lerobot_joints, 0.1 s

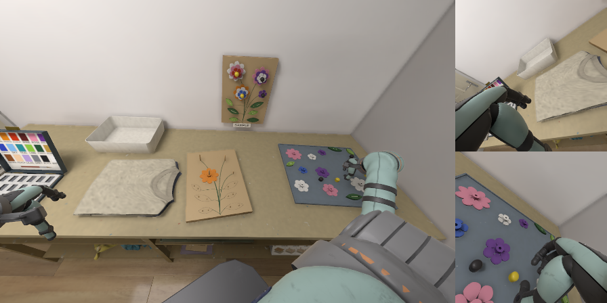R joints -8 32 64 96 57 -96 32, 199 -717 86, 1 1 -100, 55 -83 0, 18, tips 13 18 91, 14 60 92, 5 37 62. L joints 42 47 -16 136 105 -149 115, 419 205 253, 0 0 -100, -100 0 0, 81, tips 13 10 103, 18 -89 104, 3 -90 105. Torso joints 276. Base. Head -30 40. Camera 113 -44 607, 60 -38 -70, -50 -87 5
{"right_j1.pos": -7.9, "right_j2.pos": 31.9, "right_j3.pos": 63.6, "right_j4.pos": 96.4, "right_j5.pos": 56.7, "right_j6.pos": -96.4, "right_j7.pos": 32.2, "right_grip.pos": 22, "right_thumb_x.pos": 13.4, "right_thumb_y.pos": 18.4, "right_thumb_z.pos": 90.7, "right_index_x.pos": 13.9, "right_index_y.pos": 60.2, "right_index_z.pos": 91.6, "right_middle_x.pos": 5.5, "right_middle_y.pos": 36.9, "right_middle_z.pos": 62.3, "left_j1.pos": 42.4, "left_j2.pos": 47.1, "left_j3.pos": -15.9, "left_j4.pos": 136.2, "left_j5.pos": 105.3, "left_j6.pos": -148.7, "left_j7.pos": 115.3, "left_grip.pos": 100, "left_thumb_x.pos": 12.8, "left_thumb_y.pos": 10.3, "left_thumb_z.pos": 103.3, "left_index_x.pos": 17.8, "left_index_y.pos": -89.1, "left_index_z.pos": 104.3, "left_middle_x.pos": 3.4, "left_middle_y.pos": -89.5, "left_middle_z.pos": 105.2, "t1.pos": 275.5, "forward.pos": 0.0, "left.pos": 0.0, "turn_left.pos": 0.0, "pan.pos": -29.9, "tilt.pos": 40.1}

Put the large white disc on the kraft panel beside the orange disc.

{"right_j1.pos": -7.6, "right_j2.pos": 35.9, "right_j3.pos": 66.1, "right_j4.pos": 86.3, "right_j5.pos": 51.8, "right_j6.pos": -90.4, "right_j7.pos": 31.2, "right_grip.pos": 22, "right_thumb_x.pos": 13.5, "right_thumb_y.pos": 18.2, "right_thumb_z.pos": 90.7, "right_index_x.pos": 13.9, "right_index_y.pos": 60.6, "right_index_z.pos": 91.5, "right_middle_x.pos": 5.5, "right_middle_y.pos": 36.9, "right_middle_z.pos": 62.4, "left_j1.pos": 42.4, "left_j2.pos": 47.1, "left_j3.pos": -16.0, "left_j4.pos": 136.2, "left_j5.pos": 105.3, "left_j6.pos": -148.7, "left_j7.pos": 115.4, "left_grip.pos": 100, "left_thumb_x.pos": 12.8, "left_thumb_y.pos": 10.3, "left_thumb_z.pos": 103.3, "left_index_x.pos": 17.8, "left_index_y.pos": -89.1, "left_index_z.pos": 104.3, "left_middle_x.pos": 3.4, "left_middle_y.pos": -89.5, "left_middle_z.pos": 105.2, "t1.pos": 275.5, "forward.pos": 0.1, "left.pos": 0.1, "turn_left.pos": 0.0, "pan.pos": -29.9, "tilt.pos": 40.1}
